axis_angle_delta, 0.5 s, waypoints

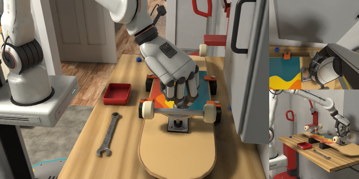R 640 -196 140, 4 18 -98, 83 -55 -6, 11, tips 22 51 176, 34 82 177, 9 83 178, -14 58 91, -31 57 82. Base. Camera 647 -902 573, -16 85 -50, 99 16 -4

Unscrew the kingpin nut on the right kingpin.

position: 0.1 0.0 -0.1; rotation: 0.01 -0.22 0.97 25.3; gripper: 0.0; thumb: 0.1 0.9 -0.3; index: -0.1 -0.3 -0.1; middle: 0.0 -0.6 -0.3; ring: 0.0 0.1 -0.3; little: 0.0 0.0 -0.3
base: 0.0 0.0 0.0
